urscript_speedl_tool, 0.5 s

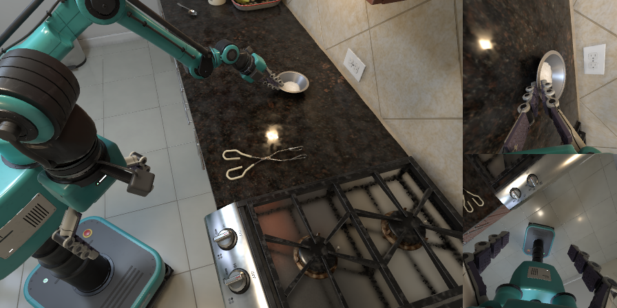R -187 430 199, 0 100 0, -49 0 -87, 116. L 155 713 865, 72 67 19, 65 -74 17, 7. Camera 753, -2 80 60, 100 2 0

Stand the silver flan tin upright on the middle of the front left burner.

speedl(in_tool([0.000, 0.000, 0.000, 0.00, 0.00, 0.00]), a=5) # right
rq_move(0) # right
speedl(in_tool([-0.023, 0.082, -0.079, 0.00, 0.00, 0.00]), a=5) # left
rq_move(255) # left
